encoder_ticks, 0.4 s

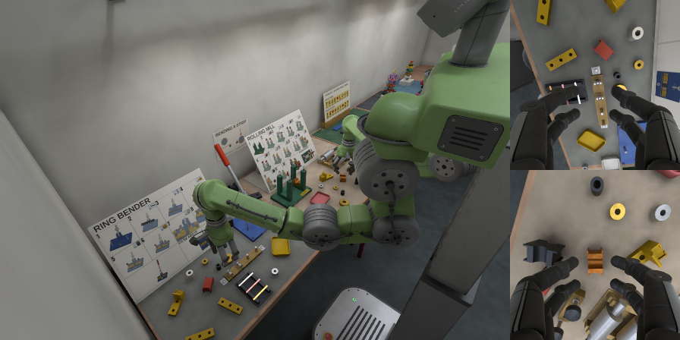R joints 22 -36 81 59 47 -130 -7, 405 -327 62, 0 0 -100, 85 53 0, 43, tips 18 -29 146, 18 30 146, -18 30 146, -18 -30 146. L joints 35 -18 82 50 118 150 -107, 416 433 145, 0 0 -100, 98 -17 0, 43, tips 18 29 147, 18 -29 147, -18 -29 147, -18 29 147. Torso joints 743. Base. Camera -61 698 841, 61 -55 -58, -71 -71 -7
2295,1634,2968,2718,2580,571,1970,43,18,-29,146,18,30,146,-18,30,146,-18,-30,146,2448,1843,2983,2611,3391,3757,830,43,18,29,147,18,-29,147,-18,-29,147,-18,29,147,743,0,0,2048

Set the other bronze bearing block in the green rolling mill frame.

2296,1650,2931,2716,2557,608,1945,43,18,-29,146,18,29,146,-18,30,146,-18,-30,146,2447,1843,2982,2611,3391,3757,830,43,18,30,147,18,-30,147,-18,-30,147,-18,30,147,743,0,0,2048
